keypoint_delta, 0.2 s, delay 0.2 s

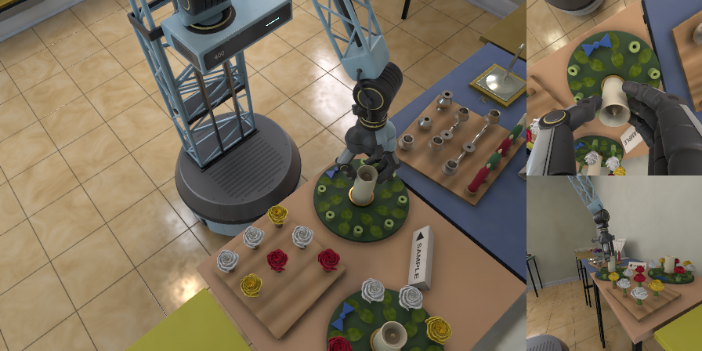R 188 899 567, 2 99 -11, 98 0 18, 41, tips 0 -32 176, 30 21 176, 0 33 178, -30 31 178. Camera 1825, -7 84 53, 100 9 0

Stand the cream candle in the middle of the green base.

R500505500514500503486499497t500516495i500500500m500486497r500489497
